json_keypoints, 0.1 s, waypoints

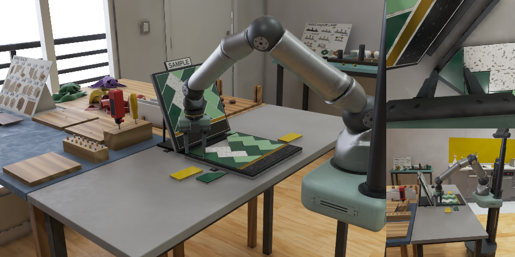R 559 173 35, 0 0 -100, -72 -69 0, 49. Base. Camera -406 1235 581, 64 -70 -31, -74 -67 -3
{"arm": {"points": [558.5, 173.1, 154.7, 583.7, 196.8, 34.7, 533.9, 148.8, 34.6]}, "base": [0.0, 0.0, 0.000]}

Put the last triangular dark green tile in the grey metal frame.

{"arm": {"points": [559.2, 172.7, 155.1, 580.2, 193.3, 35.0, 537.4, 152.5, 35.1]}, "base": [0.0, 0.5, 0.000]}
